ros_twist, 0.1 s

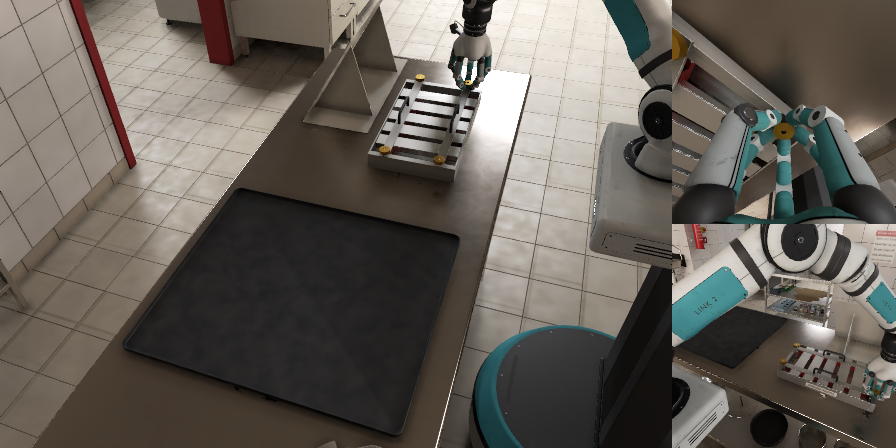R 510 -444 62, 0 0 -100, -98 19 0, 22, tips 0 -19 146, 17 -6 146, 11 15 146, -11 15 146, -17 -6 146. Base. Camera 296 1046 933, 28 -66 -69, -93 -36 -4

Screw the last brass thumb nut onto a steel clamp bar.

twist: {linear: {x: 0.000, y: 0.000, z: 0.000}, angular: {x: 0.00, y: 0.00, z: 0.38}}
gripper: {position: 0.022}
thumb: {thumb_x: 0.000, thumb_y: 0.000, thumb_z: 0.000}
index: {index_x: 0.011, index_y: 0.002, index_z: 0.000}
middle: {middle_x: 0.000, middle_y: 0.000, middle_z: 0.000}
ring: {ring_x: -0.013, ring_y: 0.013, ring_z: -0.001}
little: {little_x: -0.013, little_y: -0.001, little_z: -0.010}
cmd_vel: {linear: {x: 0.000, y: 0.000}, angular: {z: 0.00}}
